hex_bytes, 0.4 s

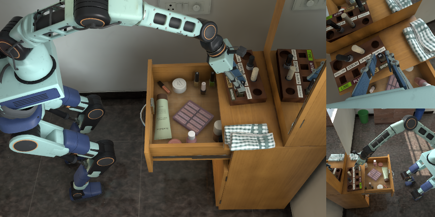R 224 976 757, 51 86 -9, -17 0 -99, 30. Base. Camera 1817, -5 83 56, 100 6 0

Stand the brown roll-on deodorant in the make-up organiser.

73D83064B7F28008199CF800800800
